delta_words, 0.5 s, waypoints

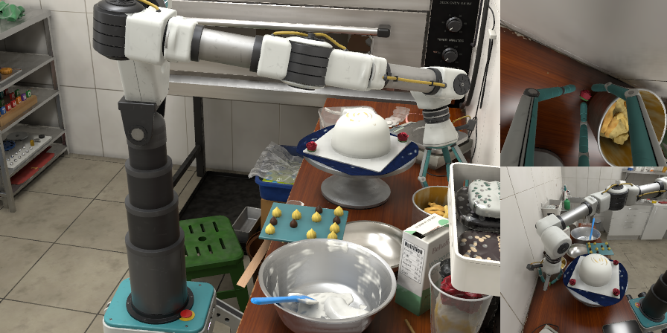R 480 799 1369, 23 95 -22, -35 -12 -93, 38, tips 0 -26 200, 22 13 200, -22 13 200. Base. Camera 1628, 0 46 89, 100 1 0

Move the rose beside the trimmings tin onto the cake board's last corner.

R right 1 down 11 tipaway 0 close 1t500501500i498499500m501499500 B500500500
